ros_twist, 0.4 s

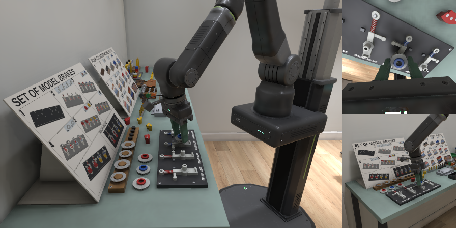R 507 26 51, -19 -2 -98, 9 -100 0, 39. Base. Camera 825 612 405, -40 -83 -38, -90 43 0

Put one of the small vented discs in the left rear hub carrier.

twist: {linear: {x: -0.008, y: -0.001, z: -0.008}, angular: {x: 0.02, y: -0.18, z: 0.00}}
gripper: {position: 0.029}
cmd_vel: {linear: {x: 0.000, y: 0.000}, angular: {z: 0.000}}
